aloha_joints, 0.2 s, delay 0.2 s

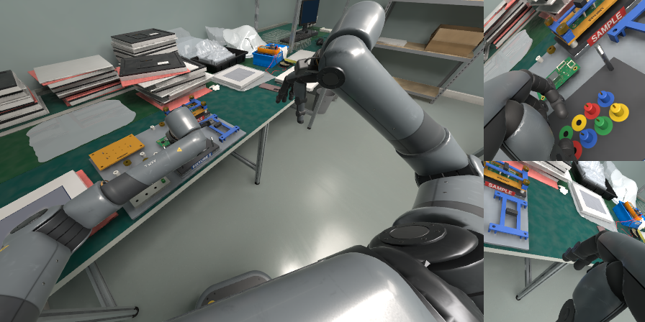R joints 25 71 3 133 67 -97 46, 505 -292 263, 0 0 -100, 100 0 0, 96, tips 17 -13 122, 29 106 123, 6 107 125, -18 107 121. L joints 54 30 -57 97 23 -98 87, 632 59 70, 2 2 -100, -90 -43 -3, 12, tips 17 -26 107, 26 -66 109, 6 -44 74, -13 -40 66. Torso joints 524. Base. Camera 125 -24 526, 63 -19 -75, -29 -96 0
[0.946, 0.531, -0.987, 1.693, 0.400, -1.717, 1.524, 0.13, 0.017, -0.026, 0.107, 0.026, -0.066, 0.109, 0.006, -0.044, 0.074, -0.013, -0.040, 0.066, 0.434, 1.238, 0.055, 2.318, 1.167, -1.693, 0.795, 1.00, 0.017, -0.013, 0.122, 0.029, 0.106, 0.123, 0.006, 0.107, 0.125, -0.018, 0.107, 0.121, 0.524, 0.000, 0.000, 0.000]

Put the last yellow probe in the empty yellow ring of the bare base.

[0.756, 0.843, -0.827, 2.041, 0.500, -1.600, 1.283, 0.13, 0.017, -0.026, 0.108, 0.026, -0.066, 0.109, 0.006, -0.044, 0.075, -0.013, -0.040, 0.066, 0.432, 1.237, 0.056, 2.318, 1.167, -1.692, 0.794, 1.00, 0.017, -0.013, 0.122, 0.029, 0.106, 0.124, 0.006, 0.107, 0.125, -0.018, 0.107, 0.121, 0.524, 0.000, 0.000, 0.000]
